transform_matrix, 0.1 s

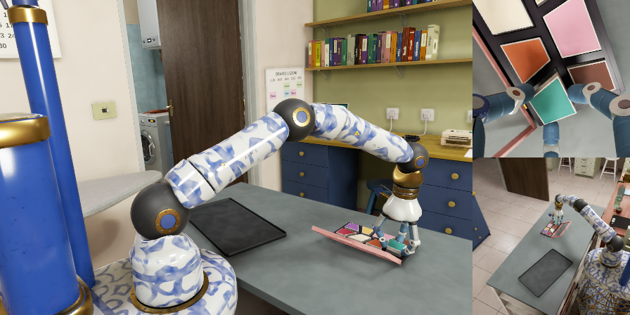R 606 -265 35, 5 9 -99, 50 -86 -6, 41, tips 0 -28 147, 23 14 146, -26 15 146. Base. Camera -246 -517 506, 69 68 -25, 69 -72 -6
matrix: 0.864 0.501 0.050 0.606 0.495 -0.864 0.093 -0.265 0.090 -0.055 -0.994 0.035; gripper: 0.041; thumb: 0.000 -0.028 0.147; index: 0.023 0.014 0.146; middle: -0.026 0.015 0.146
base: 0.000 0.000 0.000

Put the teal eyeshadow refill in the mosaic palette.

matrix: 0.864 0.501 0.051 0.606 0.496 -0.864 0.093 -0.266 0.091 -0.055 -0.994 0.032; gripper: 0.043; thumb: 0.000 -0.029 0.147; index: 0.025 0.014 0.147; middle: -0.028 0.016 0.146
